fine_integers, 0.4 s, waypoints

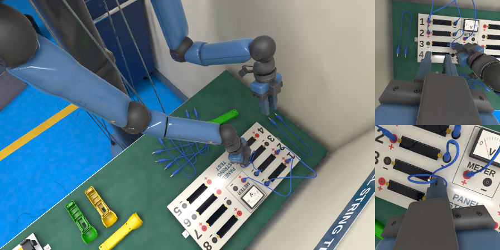R 587 83 70, 48 15 -87, 31 -95 0, 2. L 554 208 297, 47 -16 -87, -32 -95 0, 27. Base. Camera 560 -290 1011, -26 35 -90, 82 58 -1
58690,8294,7040,-29226,-4710,-7853,227,55414,20811,29729,29139,-4784,7788,2735,0,0,0

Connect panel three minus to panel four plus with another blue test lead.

58771,8219,7103,-29228,-4710,-7849,0,55482,20802,29729,29141,-4782,7778,2735,-69,10,-2
